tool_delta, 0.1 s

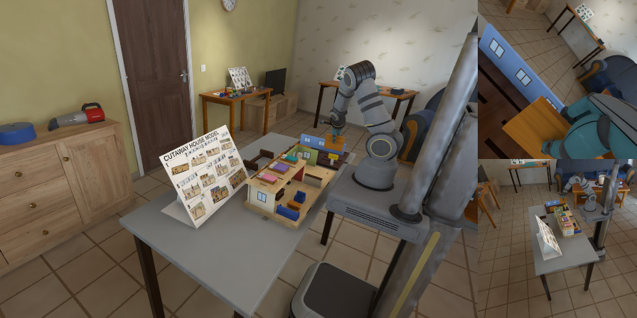R 544 510 1235, 0 100 -1, 58 0 82, 3, tips 12 32 105, 21 47 106, 5 48 105. Base. Camera 637, 1 46 89, 100 -2 0

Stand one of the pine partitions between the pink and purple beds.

R501493448500500500497t501514495i498493497m500494497 B500500500
